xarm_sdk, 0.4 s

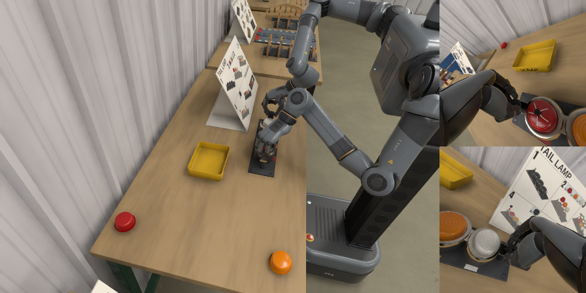R 470 -48 79, 0 1 -100, 98 -18 0, 19, tips 18 28 123, 25 63 125, 6 64 125, -13 40 66. L 471 218 87, -1 0 -100, -66 -75 0, 15, tips 17 -31 124, 25 -63 125, 6 -62 124, -13 -40 67. Base. Camera 487 961 767, 15 -72 -68, -97 -23 3
right.set_servo_cartesian([470.3, -48.0, 78.8, 179.8, -0.4, 79.6])
right.set_gripper_position(170)
right.move_thumb(17.7, 28.0, 123.4)
right.move_index(25.0, 63.0, 124.7)
right.move_middle(5.6, 64.3, 125.0)
right.move_ring(-13.1, 40.3, 66.0)
left.set_servo_cartesian([471.0, 218.0, 87.4, 179.8, 0.4, -41.4])
left.set_gripper_position(131)
left.move_thumb(17.1, -31.0, 123.7)
left.move_index(24.9, -62.5, 124.6)
left.move_middle(5.6, -62.2, 124.4)
left.move_ring(-13.1, -40.3, 66.8)
base.move(0.0, 0.0, 0.0)

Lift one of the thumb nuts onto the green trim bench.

right.set_servo_cartesian([468.5, -48.9, 80.8, 179.8, -0.3, 108.7])
right.set_gripper_position(22)
right.move_thumb(19.0, 39.9, 120.1)
right.move_index(24.9, 56.7, 122.3)
right.move_middle(5.6, 55.2, 121.8)
right.move_ring(-13.2, 40.3, 61.3)
left.set_servo_cartesian([470.6, 217.6, 86.9, 179.9, 0.4, -41.4])
left.set_gripper_position(116)
left.move_thumb(16.1, -32.0, 123.7)
left.move_index(24.9, -61.8, 124.5)
left.move_middle(5.6, -60.9, 124.5)
left.move_ring(-13.3, -40.3, 67.1)
